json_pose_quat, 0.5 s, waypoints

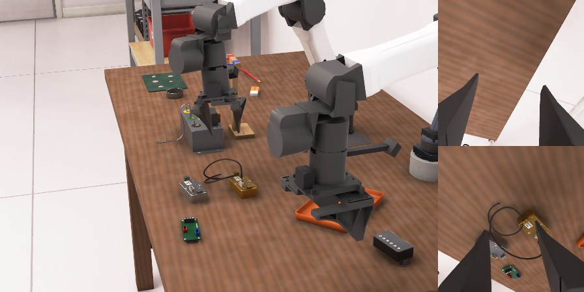R 417 -191 107, -2 21 -98, -87 48 12, 56. L 396 296 114, 2 -1 -100, -2 100 -1, 75. Camera 955 1204 706, -32 -86 -39, -93 36 -3
{"right": {"position": [0.417, -0.191, 0.107], "rotation": [0.046, -0.503, 0.858, 0.095], "gripper": 0.056}, "left": {"position": [0.396, 0.296, 0.114], "rotation": [0.012, -0.009, 1.000, -0.007], "gripper": 0.075}}

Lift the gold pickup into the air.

{"right": {"position": [0.424, -0.148, 0.095], "rotation": [0.109, -0.711, 0.680, 0.140]}}
